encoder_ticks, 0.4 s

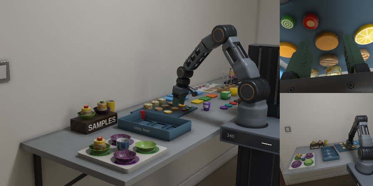R joints 102 31 107 5 31 -16, -29 -470 57, 1 -19 -98, 100 0 1, 51. Torso joints 511. Base. Camera 1761 631 609, -77 -59 -23, -61 79 1
3207,2396,3269,2110,2405,1863,51,511,0,0,2048

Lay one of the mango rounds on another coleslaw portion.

3203,2445,3211,2107,2414,1870,51,511,0,0,2048
